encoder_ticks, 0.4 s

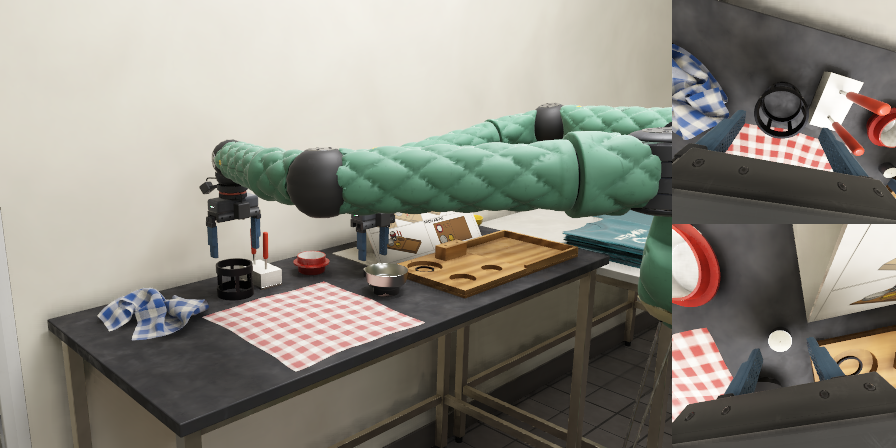R joints 89 8 -100 79 -89 80 -109, 822 174 60, 0 0 -100, 0 -100 0, 62. L joints 88 50 -92 70 89 -86 20, 942 502 113, 0 0 -100, 0 -100 0, 102. Torso joints 678. Base. Camera -408 1362 583, 73 -63 -25, -66 -75 -1
3063,2140,912,2945,1030,2953,806,62,3051,2616,1003,2842,3066,1070,2275,102,678,0,0,2048

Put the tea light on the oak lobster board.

3043,2130,902,2928,1016,2937,803,62,3051,2616,1003,2842,3066,1070,2275,102,678,0,0,2048
